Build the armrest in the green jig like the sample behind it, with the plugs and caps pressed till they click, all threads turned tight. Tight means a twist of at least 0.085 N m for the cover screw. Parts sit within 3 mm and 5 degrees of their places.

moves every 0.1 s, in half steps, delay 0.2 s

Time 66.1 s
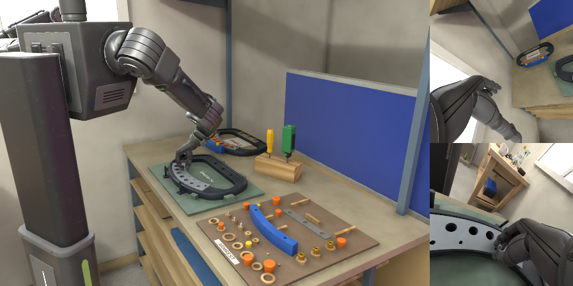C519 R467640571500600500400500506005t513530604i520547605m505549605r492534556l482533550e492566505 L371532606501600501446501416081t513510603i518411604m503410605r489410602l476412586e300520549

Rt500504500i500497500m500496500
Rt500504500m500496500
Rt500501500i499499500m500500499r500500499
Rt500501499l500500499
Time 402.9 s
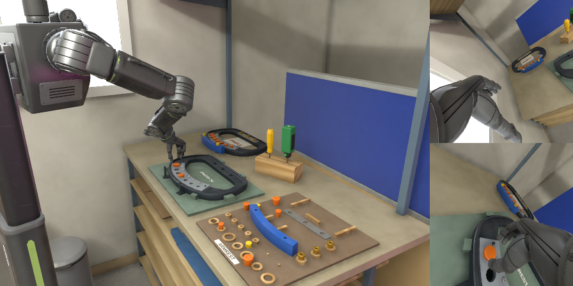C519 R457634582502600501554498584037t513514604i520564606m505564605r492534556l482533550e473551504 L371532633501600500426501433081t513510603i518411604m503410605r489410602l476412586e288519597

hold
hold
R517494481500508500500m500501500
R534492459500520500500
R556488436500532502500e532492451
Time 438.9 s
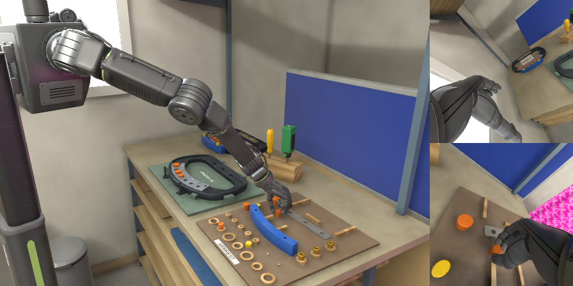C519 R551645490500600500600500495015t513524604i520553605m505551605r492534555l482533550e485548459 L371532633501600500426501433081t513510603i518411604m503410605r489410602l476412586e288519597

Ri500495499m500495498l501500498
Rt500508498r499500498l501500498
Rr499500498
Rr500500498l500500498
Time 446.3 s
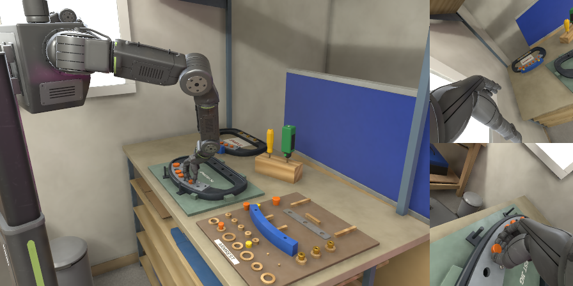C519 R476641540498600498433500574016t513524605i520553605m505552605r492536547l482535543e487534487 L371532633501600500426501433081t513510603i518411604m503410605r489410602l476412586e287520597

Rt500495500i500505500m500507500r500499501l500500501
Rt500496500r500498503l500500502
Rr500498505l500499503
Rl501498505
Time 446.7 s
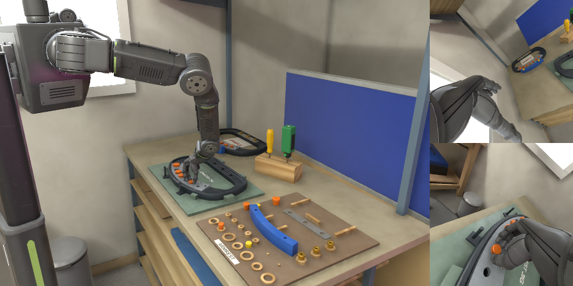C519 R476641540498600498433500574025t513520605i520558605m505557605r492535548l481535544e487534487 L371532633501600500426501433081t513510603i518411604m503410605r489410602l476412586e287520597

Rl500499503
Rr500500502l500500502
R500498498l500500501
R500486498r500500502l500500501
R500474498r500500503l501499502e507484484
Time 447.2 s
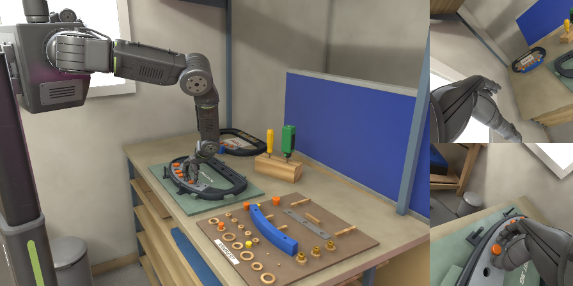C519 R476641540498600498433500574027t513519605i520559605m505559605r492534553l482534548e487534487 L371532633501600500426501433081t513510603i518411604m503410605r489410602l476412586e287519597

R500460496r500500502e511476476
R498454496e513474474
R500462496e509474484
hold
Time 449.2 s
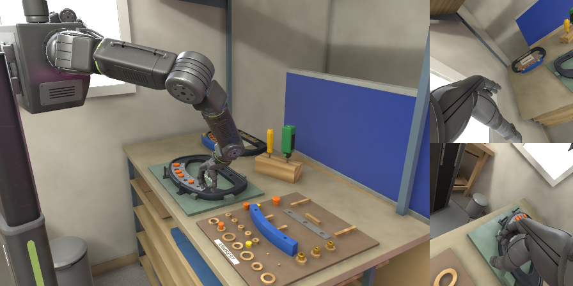C519 R496629496500600501433499574029t513518605i520561605m505560605r492534555l482533550e486530441 L371532633501600500426501433081t513510603i518411604m503410605r489410602l476412586e288519597

R548516386
R535528413
R522534445
R511530472
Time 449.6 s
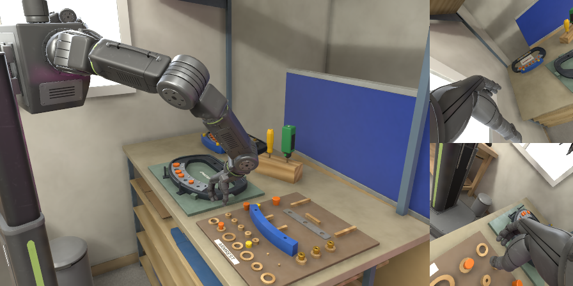C519 R504632478499600501433499574029t513518605i520561605m505560605r492534555l482533550e483532435 L371532633501600500426501433081t513510603i518411604m503410605r489410602l476412586e288519597

hold
R500508496
hold
hold
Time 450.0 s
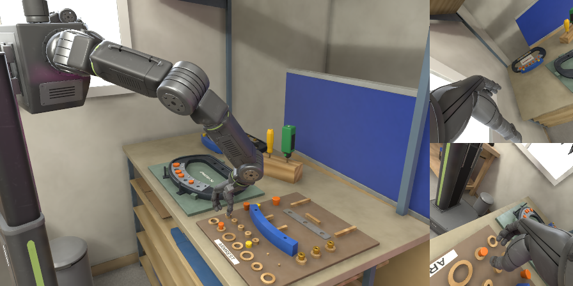C519 R505636474500600500433499574029t513518605i520561605m505560605r492534555l482533550e483535437 L371532633501600500426501433081t513510603i518411604m503410605r489410602l476412586e288519597

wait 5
R498498500
hold
hold
R492516494
R486532489
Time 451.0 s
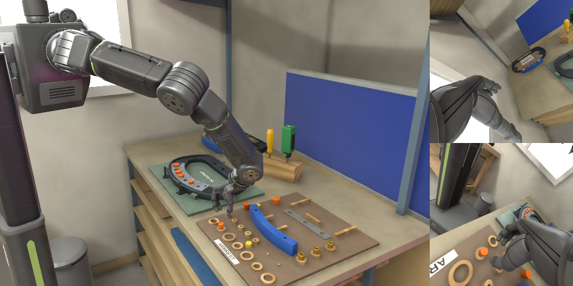C519 R505636475500600500433499574029t513518605i520561605m505560605r492534555l482533550e483535437 L371532633501600500426501433081t513510603i518411604m503410605r489410602l476412586e288519597

R484544487
R486544489
R490538494
R494532496
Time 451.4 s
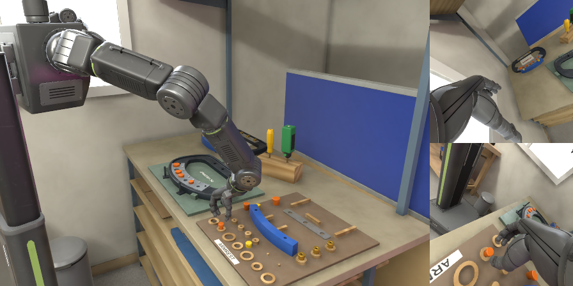C519 R503642473499600500433499574029t513518605i520561605m505560605r492534555l482533550e483538438 L371532633501600500426501433081t513510603i518411604m503410605r489410602l476412586e288519597

R496522498
hold
hold
hold
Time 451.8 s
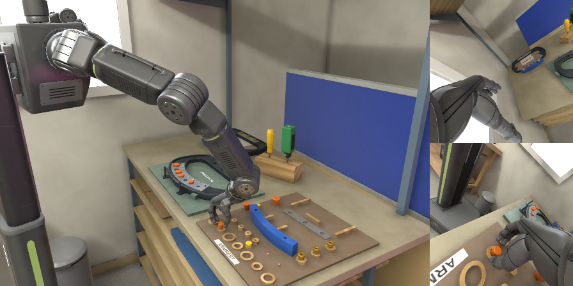C519 R503645473499600500433499574029t513518605i520561605m505560605r492534555l482533550e482542440 L371532633501600500426501433081t513510603i518411604m503410605r489410602l476412586e288519597

hold
Rt500503500i500498500m500497500
Rt500505500i500495500m500495500
Rt500505500m500495500
Rt500505500i500495500m500495500
Rt500504500i500495500m500495500
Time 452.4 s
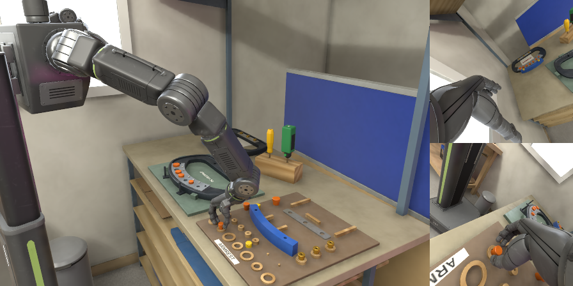C519 R503646473500600500433499574022t513522605i520557605m505556605r492534555l482533550e482542440 L371532633501600500426501433081t513510603i518411604m503410605r489410602l476412586e288519597

Rt500504500i500495500m500495500
Rt500504500i500495500m500495500
Rt499500500i500495500m500499500
Rt500499500i500495500
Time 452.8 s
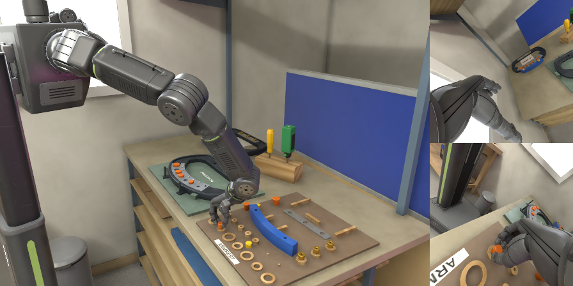C519 R503645473500600500433499574013t513526605i520551605m505552606r492534555l482533550e482542440 L371532633501600500426501433081t513510603i518411604m503410605r489410602l476412586e288519597

Rt500503499i499499500m500498499
Rt501509498i499499499m500496498
Rt501512497i499498499m500495498r500500498l500500498
Rt501510498
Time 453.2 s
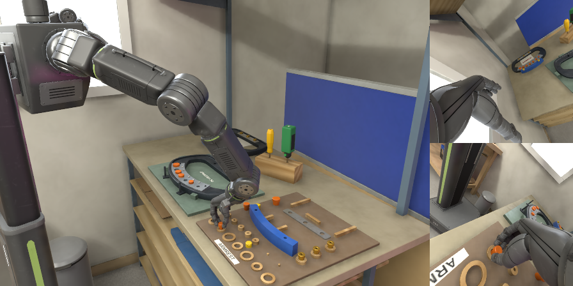C519 R503645473500600500433499574012t513525605i520550606m506551605r492534555l482533550e482542440 L371532633501600500426501433081t513510603i518411604m503410605r489410602l476412586e288519597

Ri499496499r500500497
Rl501500498
Rm499495498r500500498
Rt501509497r500500498l501500498
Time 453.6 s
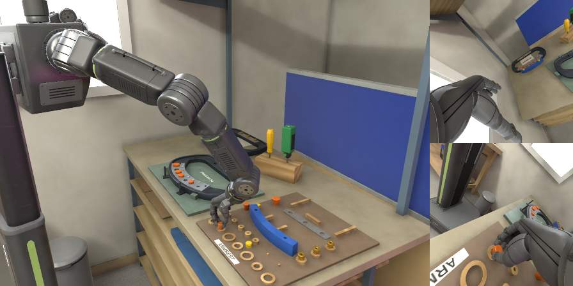C519 R503645473500600500433499574011t513526605i520550606m506551605r492534552l482533548e482542440 L371532633501600500426501433081t513510603i518411604m503410605r489410602l476412586e288519597

Rr500500498l500500498
Rr500500498
R498494500t500509497r500501498l500500498
R498472500
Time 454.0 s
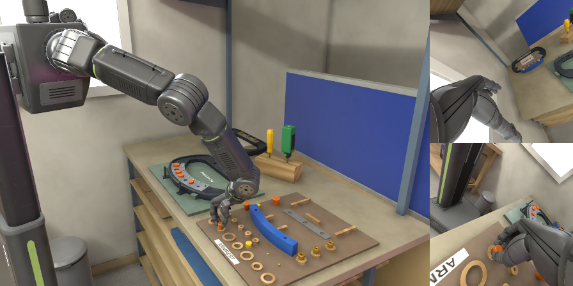C519 R503646473500600500433499574011t513527604i520550606m505551605r492533550l482533545e482542440 L371532633501600500426501433081t513510603i518411604m503410605r489410602l476412586e288519597

R498446502
R491422518500492500500
R485410539500482500500i499495498r499501499l500501499
R473416571500468500500m500494498
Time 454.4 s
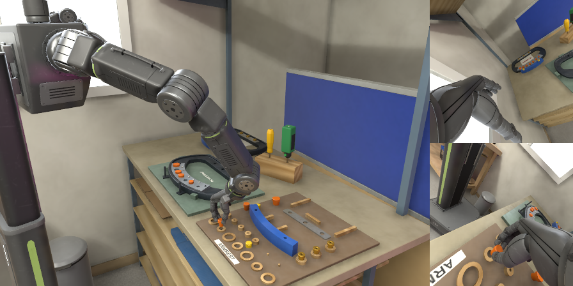C519 R503639473500600500432500574011t513527604i520550606m505551605r492534549l483533544e482537437 L371532633501600500426501433081t513510603i518411604m503410605r489410602l476412586e288519597

R466432597500458498500t501511497
R460452613500450500500r500501499l500501500
R457468620500446500500
R457480620500446500500r500501499
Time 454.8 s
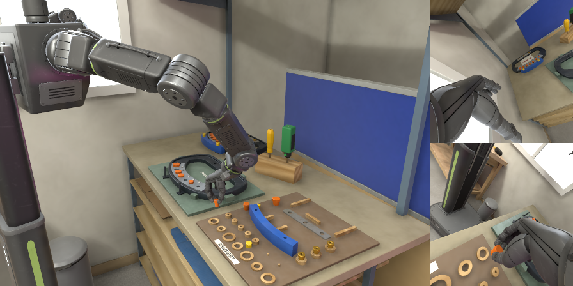C519 R498628486500600500420500559011t513527604i520550605m505551605r491535548l482534543e485530438 L371532633501600500426501433081t513510603i518411604m503410605r489410602l476412586e288519597

R457490622500446500500
R457498620500446500500
R457504620502446500500
R458510614512450498500
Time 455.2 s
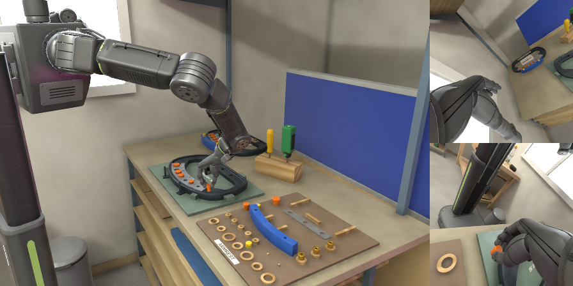C519 R491626507500600500405500530011t513527604i520550605m505551606r492536547l482534543e489532453 L371532633501600500426501433081t513510603i518411604m503410605r489410602l476412586e288519597

R460516607522456497500
R462524597532462497500
R467532585538466497500
R474542563538470497500
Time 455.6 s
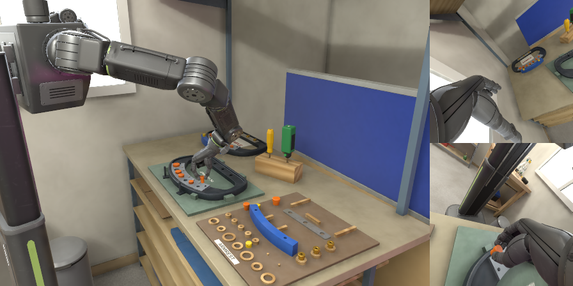C519 R485629524500599511400499507011t513527604i520550605m505551606r492536547l482534543e489536468 L371532633501600500426501433081t513510603i518411604m503410605r489410602l476412586e288520597

R484546541534474497500
R491536520524482499500
R496522506
hold
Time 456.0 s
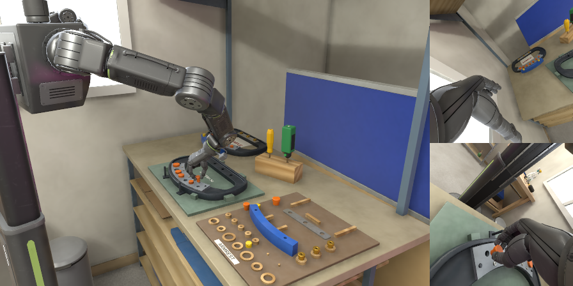C519 R483635532498596527400500493011t513527604i520550605m505551606r492536547l482534543e487543473 L371532633501600500426501433081t513510603i518411604m503410605r489410602l476412586e288520597

hold
hold
hold
Rt500511497m500494497l500501499
hold
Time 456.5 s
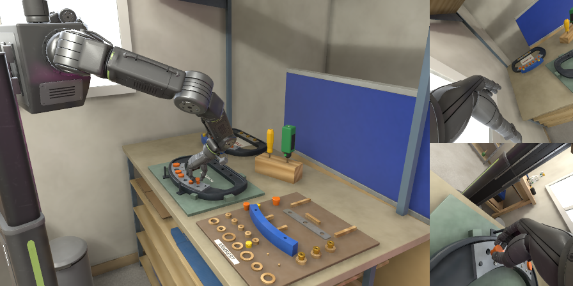C519 R483636532498596528400500492011t513527604i520550605m505551606r492536547l482534543e486544473 L371532633501600500426501433081t513510603i518411604m503410605r489410602l476412586e287520597

hold
hold
R504506496498500504500
R504514496496498510500
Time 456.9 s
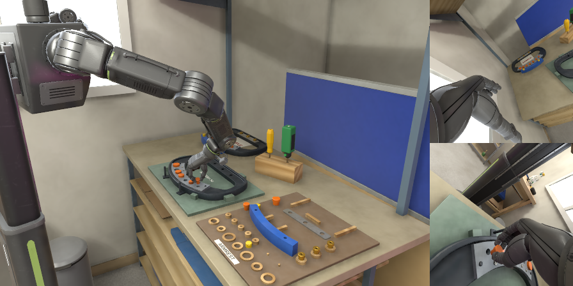C519 R483636532498596528400500493011t512527605i520549605m505550605r492536547l482535542e486544473 L371532633501600500426501433081t513510603i518411604m503410605r489410602l476412586e288520597

R504516494
R502512492
R500506492492500502500
R498504496484500499500
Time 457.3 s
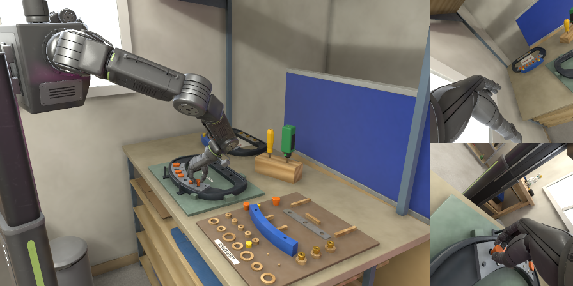C519 R483638532494596526400496492011t512527605i520549605m505550605r492536547l482535542e485547476 L371532633501600500426501433081t513510603i518411604m503410605r489410602l476412586e288520597

R500502502470500499500
R500502508460500496500
R500502512460500496500
R499504514464500497500
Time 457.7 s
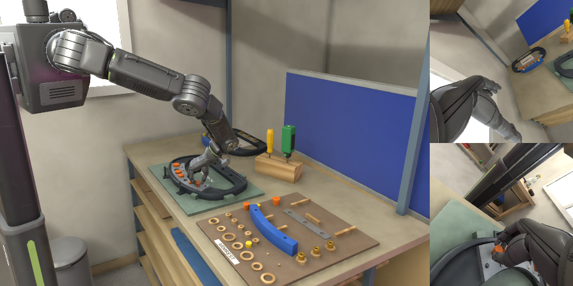C519 R483639531494599512400495492011t512527605i520549605m505551605r492536547l482535542e484547481 L371532633501600500426501433081t513510603i518411604m503410605r489410602l476412586e287520597

R500510510476500497500
R498514504
R498512500
hold
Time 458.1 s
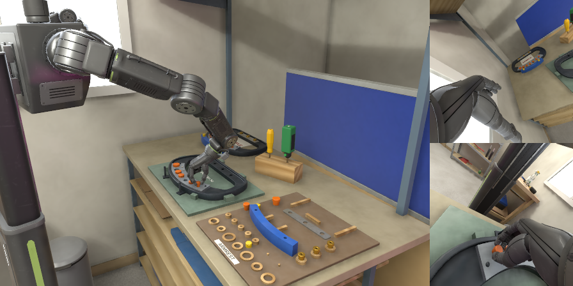C519 R483640533495600499400495493011t512527604i520549605m505551605r492536547l482535542e481549490 L371532633501600500426501433081t513510603i518411604m503410605r489410602l476412586e288520597

hold
hold
hold
Rt500505499i500498499m500497499
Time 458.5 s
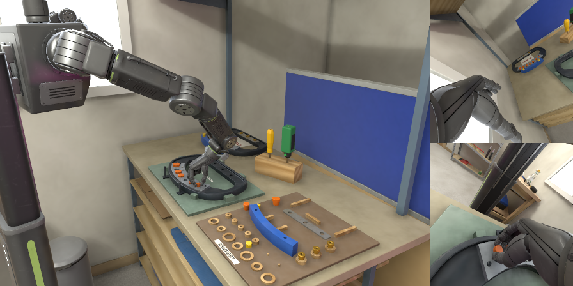C519 R483641533496600498400496493011t512527605i520549605m505551605r492536547l482535542e480550491 L371532633501600500426501433081t513510603i518411604m503410605r489410602l476412586e288520597

Rt499500500i500499500m500499500
Rt500499500i500501500m500501500
Rt500499500i500502500m500502500
Rt500498500i500503500m500502500
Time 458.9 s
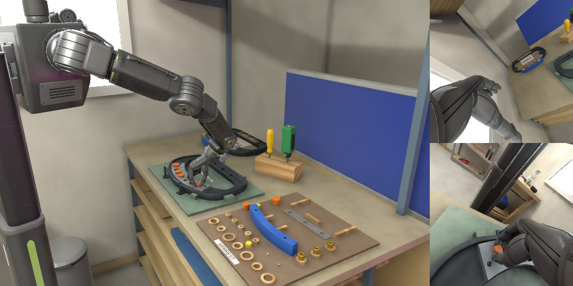C519 R483641533496600498400496493013t512525605i520550605m505552606r492536547l482535542e480550491 L371532633501600500426501433081t513510603i518411604m503410605r489410602l476412586e288520597

Rt500497500i500503500m500503500
Rt500495500i500506500m500505500r500498502l500499503
Rt501495500r500497503l500499502
Ri500504500r500500504l501498505
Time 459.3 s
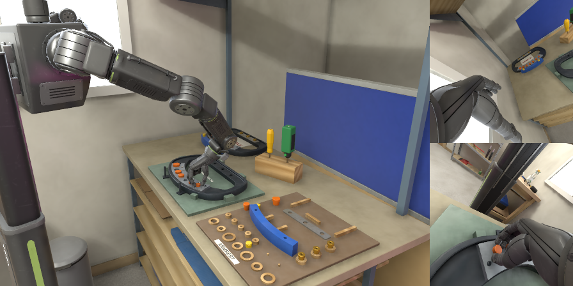C519 R483641533496600498400496493021t512522605i520555605m505556605r492535548l482535544e480550491 L371532633501600500426501433081t513510603i518411604m503410605r489410602l476412586e288520597

Rr500500503l500499502
Rr500500502l501498503
Rt500498500r500500502l501499502
Rr500500502l501499502
Rr500500502
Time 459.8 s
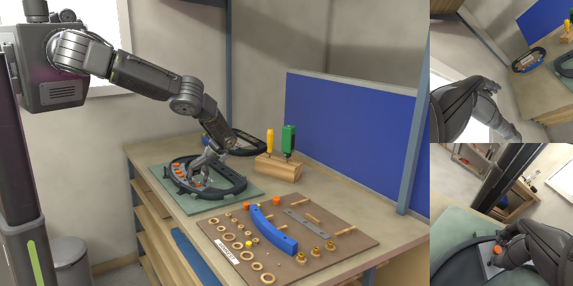C519 R483641533496600498400496493024t513521604i520558605m505558605r492534552l482532548e480550491 L371532633501600500426501433081t513510603i518411604m503410605r489410602l476412586e288520597

R500494498r500500502l500500501
R500482498l500500501
R500468498r500500502
R500454496t501500500
R500456496t500501500
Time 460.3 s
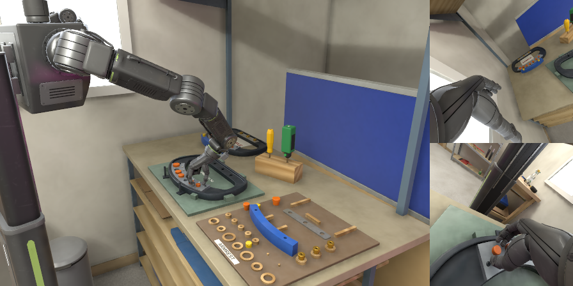C519 R483639533496600498400496493026t512519605i520558605m505558605r492534555l482532549e481548490 L371532633501600500426501433081t513510603i518411604m503410605r489410602l476412586e287520597

R500468496
hold
Rt500501500
hold
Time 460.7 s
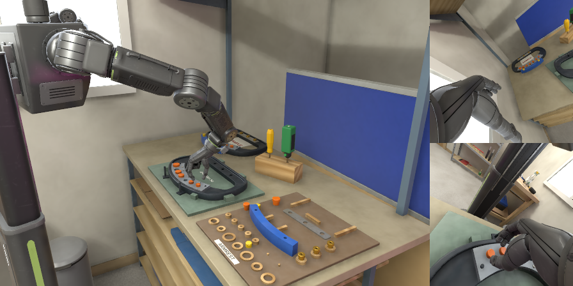C519 R483634533496600498400496493025t513520605i520558605m505558605r492534556l482532549e484544487 L371532633501600500426501433081t513510603i518411604m503410605r489410602l476412586e287520597

hold
R498476498
R498450498
R500420498
R500400496e529428473
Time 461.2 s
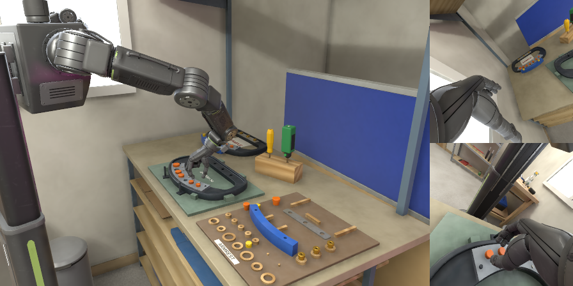C519 R483631533496600498400496493024t513521604i520558605m505558605r492534556l482532549e485542486 L371532633501600500426501433081t513510603i518411604m503410605r489410602l476412586e287520597

R500388496e527422471
R500384498e521422467
R500384498
R500390498
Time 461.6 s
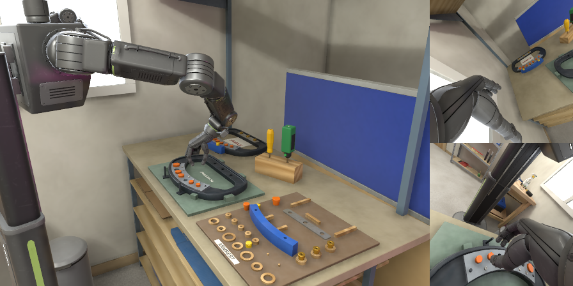C519 R483615533496600499400496493024t513521604i520558605m505558605r492534556l482532549e489530481 L371532633501600500426501433081t513510603i518411604m503410605r489410602l476412586e287520597

R500406496
R498428496
R498454496
hold
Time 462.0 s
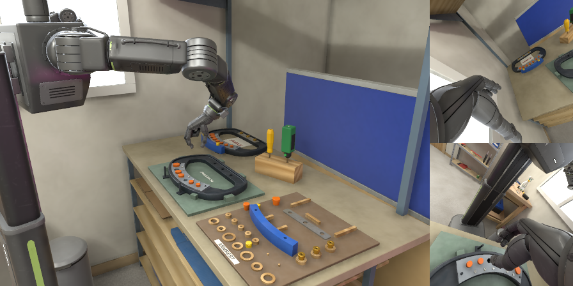C519 R483600533496600499400496493024t513521604i520558605m505558605r492534556l482532549e491522476 L371532633501600500426501433081t513510603i518411604m503410605r489410602l476412586e287519597

hold
R500496498
hold
hold
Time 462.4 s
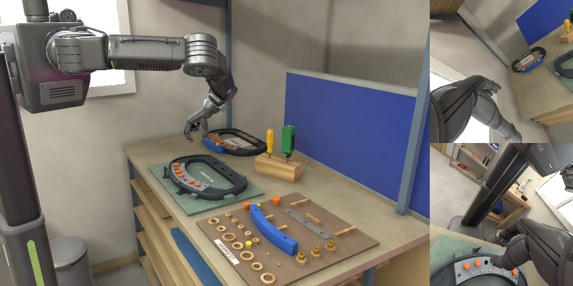C519 R483597533496600498400496493024t513521604i520558605m505558605r492534556l482532549e491520475 L371532633501600500426501433081t513510603i518411604m503410605r489410602l476412586e287519597

R500502498 L498502496
R500514498e500514504 L500512496e502514502
R498530498e500530504 L500528496e502530502
R498548498e500546504 L500546498e502546502
R498562498e500560504 L500562498e500556500
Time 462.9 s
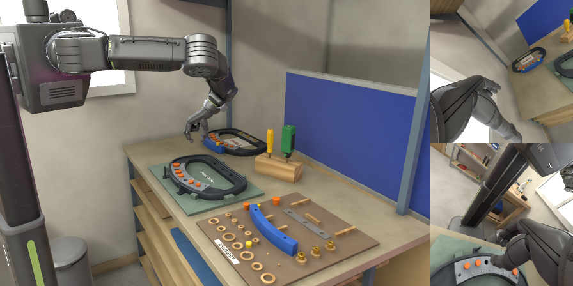C519 R483599533496600498400496493024t513521604i520558605m505558605r492534556l482532549e491522476 L371534633501600500426501433081t513510603i518411604m503410605r489410602l476412586e287521597

R500570498e500566504 L498570498e498562498
R500570496e500568504 L498570496e498564498
R500564496e500566502 L498564496e500564500
R498562498e500564502 L498560496e502562502
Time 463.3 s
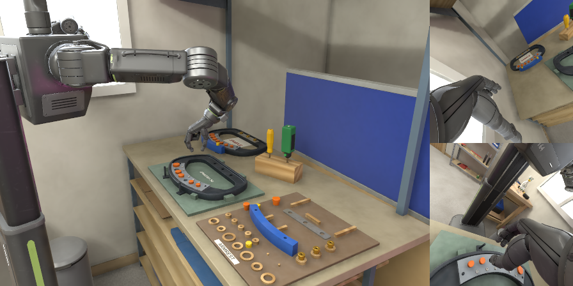C519 R483609533496600498400495493024t513521604i520558605m505558605r492534556l482532549e491531476 L371544633501600500426501433081t513510603i518411604m503410605r489410602l476412586e287530597

R498560498e500564500 L500558498e502562504
R498562498e500564502 L500562498e502562502
R500560498e500564502 L500562498e502562502
R500556498e500560500 L500556498e502560502
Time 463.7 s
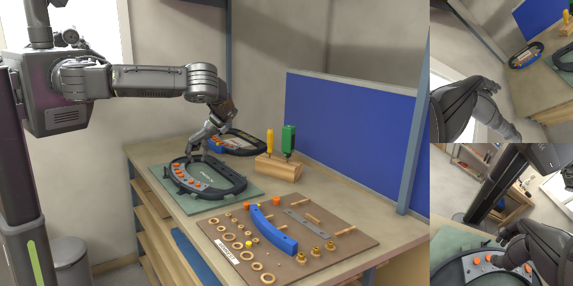C519 R483619533496600498400496493024t513521604i520558605m505558605r492534556l482532549e491541476 L371554633501600500426501433081t513510603i518411604m503410605r489410602l476412586e287540597

R500546498e500552498 L498544496e506556506
Re500536498 L498528496e506540506
hold
hold
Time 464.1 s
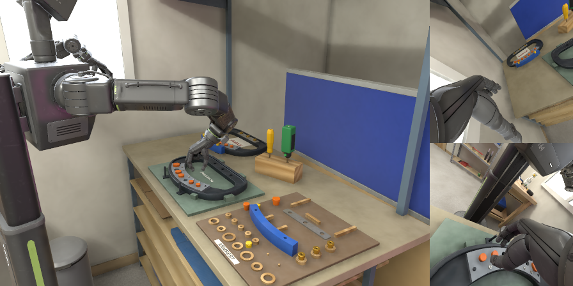C519 R483626533496600498400496493024t513521604i520558605m505558605r492534556l482532549e491549476 L371561633501600500426501433081t513510603i518411604m503410605r489410602l476412586e287549597

R498502496
hold
L500500498
hold
R502500498500502500500t500498500i500502500m500502500
R514498493500514500500t500493500i500507500m500507500
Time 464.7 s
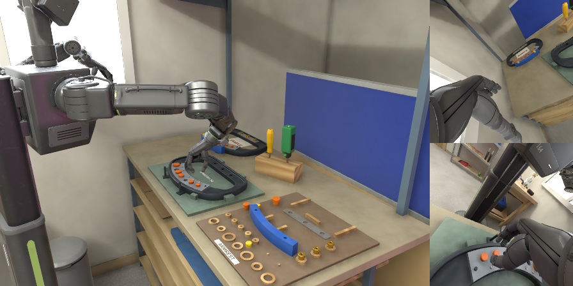C519 R483627533496600498400496493025t513521604i520558605m505558605r492534556l482532549e491550475 L371562633501600500426501433081t513510603i518411604m503410605r489410602l476412586e288550597

R533498487500528498500t500493500i500507500m500507500
R549496480500542496500t500494500i500506500
R557496478500548494500
R561496476500550494500i500501500m500501500
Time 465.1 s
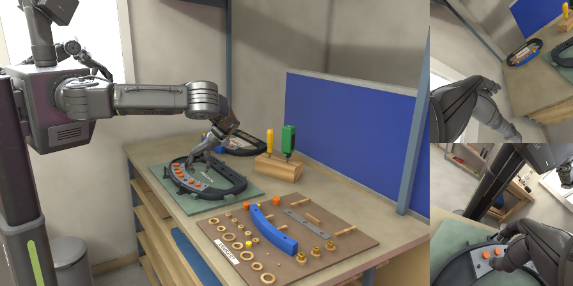C519 R488627531496600499400497508038t513514605i520565605m505565605r492534556l482532549e491550472 L371562633501600500426501433081t513510603i518411604m503410605r489410602l476412586e288550597

R561496476500552494500
R561496476502552496500
R561496476502554496500
R563496476500552498500
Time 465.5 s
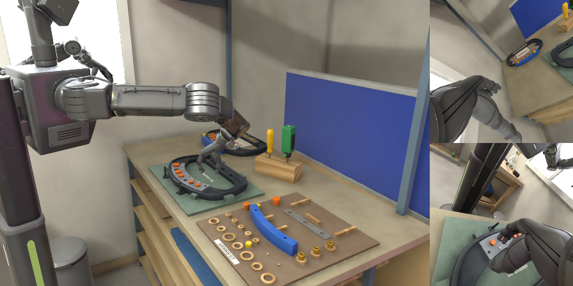C519 R496626528499600499405499531040t513513605i520566605m505565605r492534556l482532549e492550465 L371562633501600500426501433081t513510603i518411604m503410605r489410602l476412586e288550597

R563496476500552498500
R563498476500552498500
R563500476500554498500
R563500476500554498500
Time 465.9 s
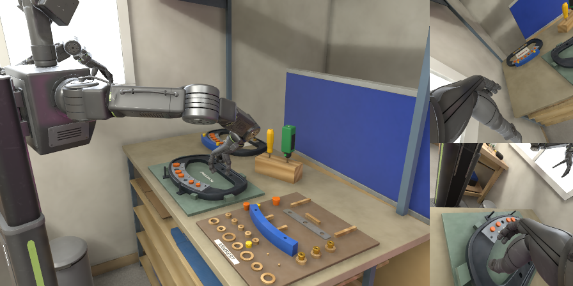C519 R506626525499600500417500556040t513513605i520566605m505566605r492534556l482532549e491550459 L371562633501600500426501433081t513510603i518411604m503410605r489410602l476412586e288550597

R561500476500554500500
R561500476500552500500
R563502476500552500500
R563502476500552498500
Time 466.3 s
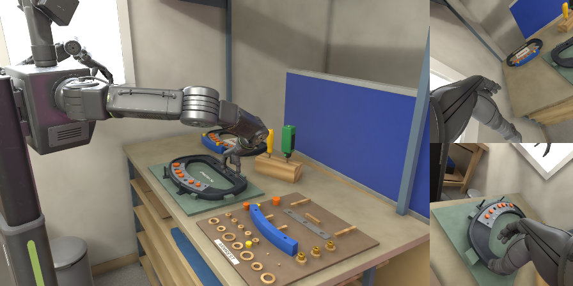C519 R517626521499600500439500579040t513513605i520566605m505566605r492534556l482532549e491550455 L371562633501600500426501433081t513510603i518411604m503410605r489410602l476412586e288550597

R563504476500552498500
R561504476500552498500
R561504476500552500500e498500492
R561504476500554500500e498496494
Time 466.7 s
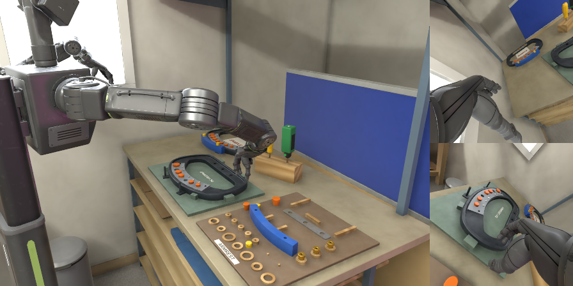C519 R527627518500600499464500593040t513513605i520566605m505566605r492534556l482532549e490551452 L371562633501600500426501433081t513510603i518411604m503410605r489410602l476412586e288550597

R563506476500554498500
R565508476500554498500
R569508475500552498500
R573510473500552498500
